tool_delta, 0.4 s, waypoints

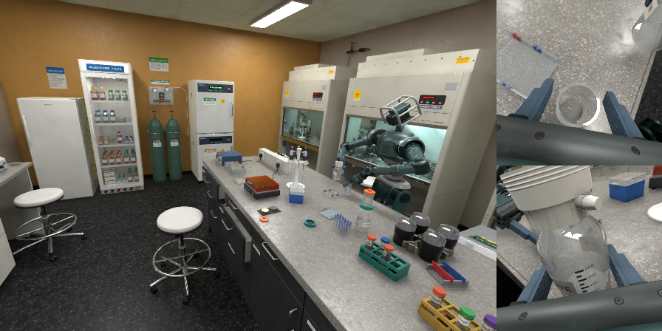R 774 618 1805, -41 24 -88, -90 1 43, 68. L 783 641 1623, -45 73 51, 76 1 65, 70. Base. Camera 1616, 1 30 95, 100 -4 0

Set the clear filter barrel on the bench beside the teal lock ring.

R501500500500500500490 L501500500500500500472
